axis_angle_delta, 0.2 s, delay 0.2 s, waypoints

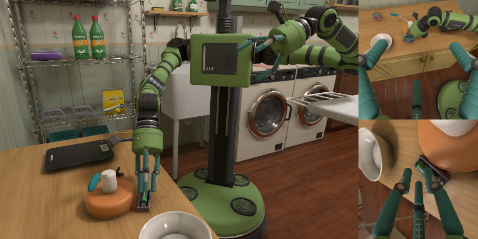R 733 -59 46, 59 24 -77, -3 -95 -32, 25. L 508 150 346, 49 -74 -45, -61 -67 42, 102. Camera 1182 191 400, -89 -32 -32, -34 94 -1

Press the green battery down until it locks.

right position: -0.4 0.9 0.4; rotation: -0.30 0.95 0.05 0.5
left position: 0.0 0.0 0.0
